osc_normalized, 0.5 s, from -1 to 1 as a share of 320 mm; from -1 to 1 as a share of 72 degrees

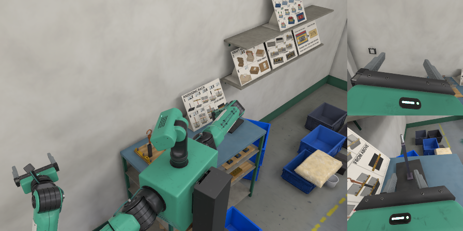R 307 -1014 114, -3 -87 -50, -100 4 -1, 49. L 386 438 743, 94 -34 -7, -34 -94 -1, 110. Base. Camera -490 754 1519, 48 -64 -59, -81 -59 -1

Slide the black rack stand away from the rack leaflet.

[-0.035, -0.139, -0.104, 0.000, 0.000, 0.000, 0.10, 0.000, 0.000, 0.000, 0.000, 0.000, 0.000, -1.00, 0.000, 0.000, 0.000]
